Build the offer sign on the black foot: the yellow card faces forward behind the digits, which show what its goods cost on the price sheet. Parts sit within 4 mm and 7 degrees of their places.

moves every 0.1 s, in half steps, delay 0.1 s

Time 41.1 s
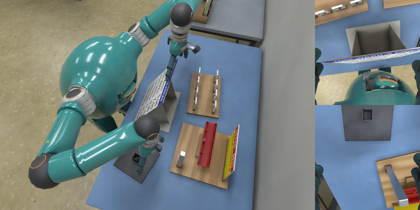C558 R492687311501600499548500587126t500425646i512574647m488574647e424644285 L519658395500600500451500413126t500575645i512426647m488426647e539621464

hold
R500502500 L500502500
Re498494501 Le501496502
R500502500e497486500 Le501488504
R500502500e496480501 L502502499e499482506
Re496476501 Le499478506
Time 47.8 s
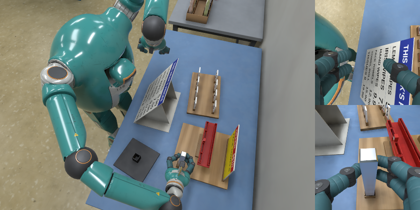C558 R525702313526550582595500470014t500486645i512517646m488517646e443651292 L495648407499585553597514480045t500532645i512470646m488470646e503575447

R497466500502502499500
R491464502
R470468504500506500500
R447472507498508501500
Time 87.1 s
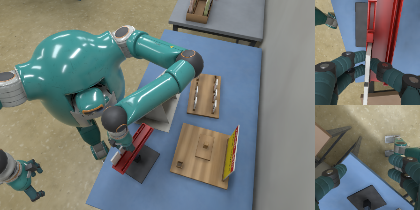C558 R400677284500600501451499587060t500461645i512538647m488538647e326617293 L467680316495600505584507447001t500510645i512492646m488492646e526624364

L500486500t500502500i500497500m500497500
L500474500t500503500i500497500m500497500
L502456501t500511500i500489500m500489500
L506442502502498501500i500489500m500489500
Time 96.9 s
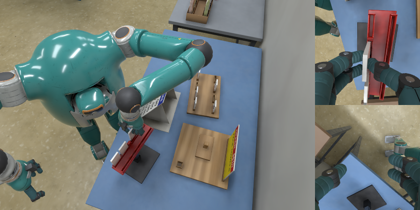C558 R400677284500600501451499587060t500461645i512538647m488538647e326617293 L476675329494600507584509447000t500506645i512490646m488490646e534624376

L500520500
L500516500
L500510500
hold
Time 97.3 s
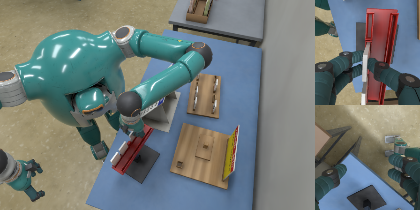C558 R400677284500600501451499587060t500461645i512538647m488538647e326617293 L476679329494600507584509447000t500506645i512490646m488490646e535626375

hold
hold
Lt500485493i500514494m500513494
L500498500t500499500i500501500m500501500
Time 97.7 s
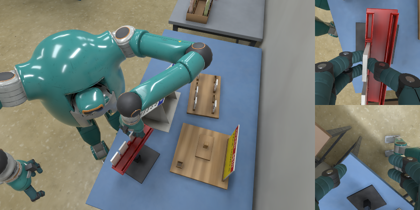C558 R400677284500600501451499587060t500461645i512538647m488538647e326617293 L476680329494600507584509447000t500506645i512490646m488490646e535626375

L500496500t500501500i500499500m500499500
L500494500t500502499i500497500m500497500
L500486500t500503499i500497499m500497499
L500476500t500510500i500492500m500492500
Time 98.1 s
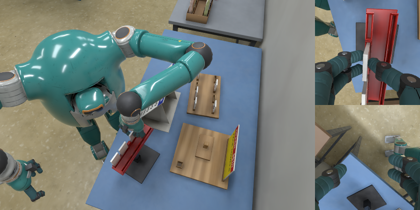C558 R400677284500600501451499587060t500461645i512538647m488538647e326617293 L476679329494600507584509447005t500509645i512487647m488487646e535626375

L503468503t500514500i500490500m500490500
L510464508500498500500t500511500i500493500m500493500
L531464526500496500500t500506500m500497500
L553468545500496500500
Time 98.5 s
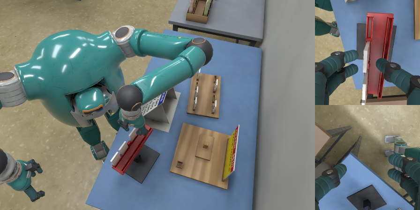C558 R400677284500600501451499587060t500461645i512538647m488538647e326617293 L477672330494600507585509448026t500522645i512478646m488478646e535622377

L570470561500494500500
L580470569500492500500
L583472573500492500500
L583474571500494500500e520490614
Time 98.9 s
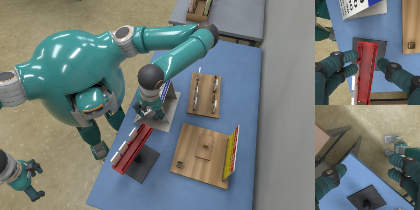C558 R400677284500600501451499587060t500461645i512538647m488538647e326617293 L493665344494600506587508452028t500523645i512478646m488478646e542620395

L583476571501494498500
L583476573501494498500
L583478573500494500500
L584482574500492500500
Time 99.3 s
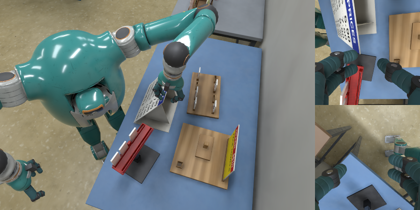C558 R400677284500600501451499587060t500461645i512538647m488538647e326617293 L511660359494600505590508456028t500523645i512478646m488478646e545619419

L583492571499492497500
L585504572499492497500
L581524570501490498500
L579542567500488500500
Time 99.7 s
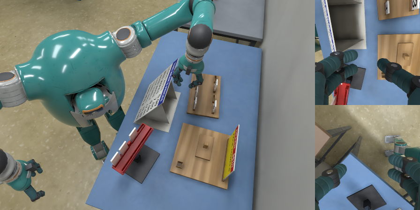C558 R400677284500600501451499587060t500461645i512538647m488538647e326617293 L530659375494600504592507462028t500523645i512478646m488478646e541620442

L567562558498490499500
L559578552499490497500
L545592542501490498500
L535598532500490500500
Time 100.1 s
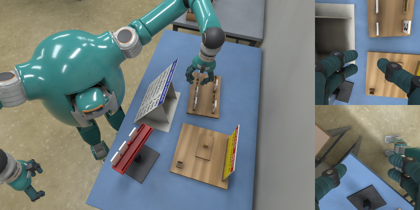C558 R400677284500600501451499587060t500461645i512538647m488538647e326617293 L544674387494600503595507469028t500523645i512478646m488478646e534620458

L526606521498490499500
L517608516499492497500
L511606511499492497500
L506598507498492499500
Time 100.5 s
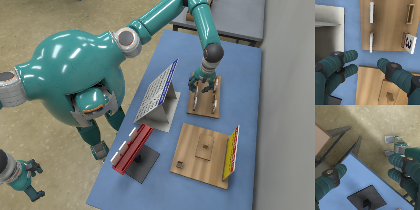C558 R400677284500600501451499587060t500461645i512538647m488538647e326617293 L549697391494600502597506475028t500523645i512478646m488478646e532620460

L503572503
L502546501
L500522500
L500508500500498500500
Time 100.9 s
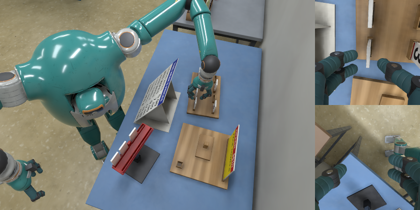C558 R400677284500600501451499587060t500461645i512538647m488538647e326617293 L550711392494600501597506478028t500523645i512478646m488478646e535622457

hold
hold
L499508497t500496500i500504500m500504500
L500518496
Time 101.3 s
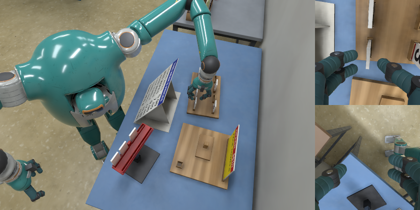C558 R400677284500600501451499587060t500461645i512538647m488538647e326617293 L550712392494600501598506479027t500523645i512478646m488478646e535622457

L500528496t500496500i500504500m500504500
L501534498501500498500t500496500i500504500m500504500
L501532498t500496500i500504500m500504500
L500522500t500496500i500504500m500504500
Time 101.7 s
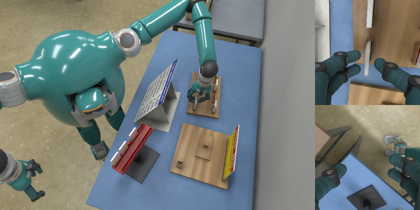C558 R400677284500600501451499587060t500461645i512538647m488538647e326617293 L549718391494600502598506479017t500518645i512483646m488483646e537624455

L500512500t500496500i500504500m500504500
Lt500496500i500504500m500504500
Lt500496500i500504500m500504500
Lt500496500i500505500m500504500
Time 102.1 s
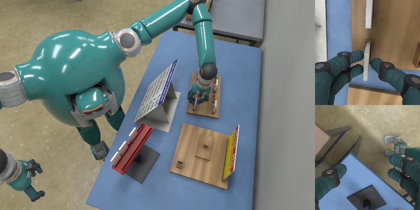C558 R400677284500600501451499587060t500461645i512538647m488538647e326617293 L550720391494600502598506479008t500513645i512488646m488488646e538625454

Lt500496500i500505500m500505500
Lt500501500i500505500m500505500
Lt500494497i500504498m500504498
Lt500482491i500512494m500512494
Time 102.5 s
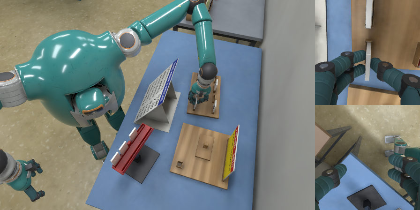C558 R400677284500600501451499587060t500461645i512538647m488538647e326617293 L550720391494600502598506479003t500512646i512491647m488491647e538625454

L500498500t500471483i500520489m500519489
L500486500t500470481i500522488m500522488
L500470500i500523487
L498452499m500523488
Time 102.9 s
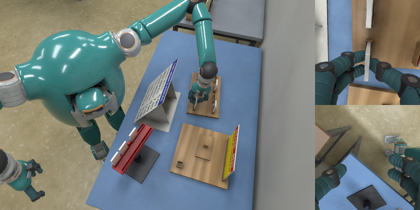C558 R400677284500600501451499587060t500461645i512538647m488538647e326617293 L550719391494600502598506479000t500509645i512492646m488492646e538625454

L498434499500502500500
L498414499500506500500
L497400497500506500500
L492394494499506502500
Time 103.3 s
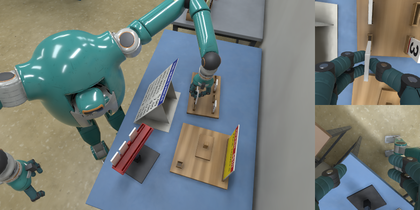C558 R400677284500600501451499587060t500461645i512538647m488538647e326617293 L549702391495600501597505476000t500508644i512492646m488492646e534621458

L488394493499506502500
L483396489500508500500
L478396485502508501500
L471400482502508501500
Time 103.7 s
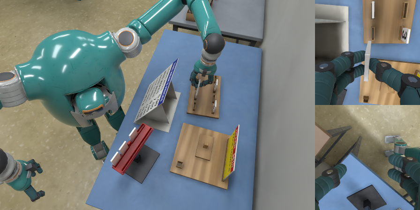C558 R400677284500600501451499587060t500461645i512538647m488538647e326617293 L547682389495600501596505472000t500508644i512492646m488492646e531618461

L464402477500508500500
L454408470500508500500
L445418465499508502500
L433432457501508503500
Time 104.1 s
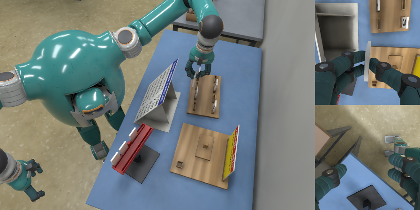C558 R400677284500600501451499587060t500461645i512538647m488538647e326617293 L537658384495600502594505466000t500508644i512492646m488492646e534619456

L425446452502508501500e537504426
L417464449500508500500e530496415
L412480446500508500500e525494413
L409496443499508502500e521494407
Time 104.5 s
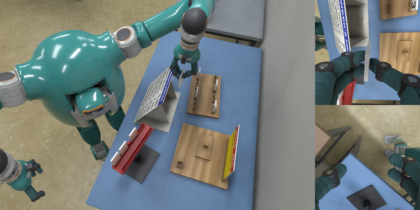C558 R400677284500600501451499587060t500461645i512538647m488538647e326617293 L523648375495600502592505461000t500508644i512492646m488492646e542619441

L409506443499508502500e514494402
L409514443499506502500e509496400
L411522442499506502500e499494396
L416528442499506502500e492496397
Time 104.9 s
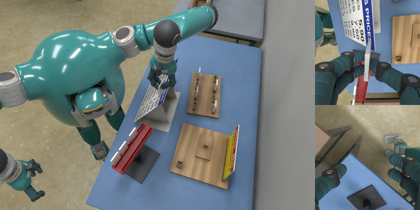C558 R400677284500600501451499587060t500461645i512538647m488538647e326617293 L500650361495600502589505455000t500508644i512492646m488492646e545618419

L418536442499508502500e486500397
L424546443499508502500
L436562446500508500500
L456572454499508502500
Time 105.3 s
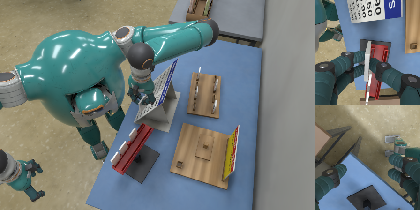C558 R400677284500600501451499587060t500461645i512538647m488538647e326617293 L483659349495600503587506450000t500508644i512492646m488492646e542618397

L476576464499506502500
L494562478499504502500
L502540490
L503520497498502499500
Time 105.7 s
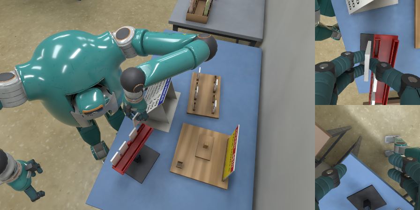C558 R400677284500600501451499587060t500461645i512538647m488538647e326617293 L479673342495600504584506447000t500508644i512492646m488492646e541625386

hold
hold
hold
L509498493502498501500
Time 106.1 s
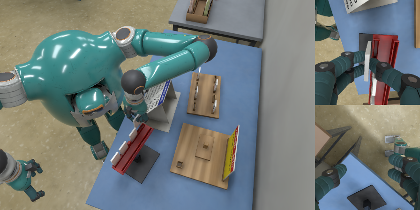C558 R400677284500600501451499587060t500461645i512538647m488538647e326617293 L479674342495600503584506446000t500508644i512492646m488492646e541627386

L517498485504498500500
L514506486504498500500
L507512492
L504516495t500472483m500523487
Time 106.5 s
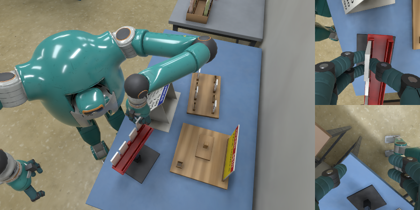C558 R400677284500600501451499587060t500461645i512538647m488538647e326617293 L481675340495600505585507447000t500508644i512492646m488492646e541627385

L501518498500500500500
L500520500500502500500
L500516500
L503510499
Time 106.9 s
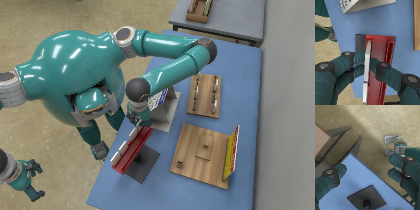C558 R400677284500600501451499587060t500461645i512538647m488538647e326617293 L482679339495600506584507447000t500508644i512492646m488492646e541630385

hold
L500500500
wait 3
Lt500485492i500513494m500512494
L500498500t500501500i500501500m500501500
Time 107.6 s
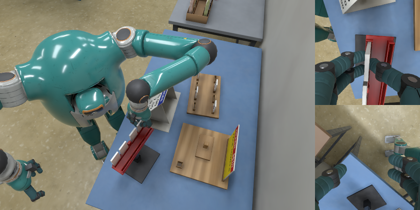C558 R400677284500600501451499587060t500461645i512538647m488538647e326617293 L482680339495600505584507447000t500508644i512492646m488492646e541630385

L500496500t500501500i500499500m500499500
L500494500t500502500i500497500m500497500
L500486500t500502500i500496500m500496500
L502476501t500508500i500491500m500492500
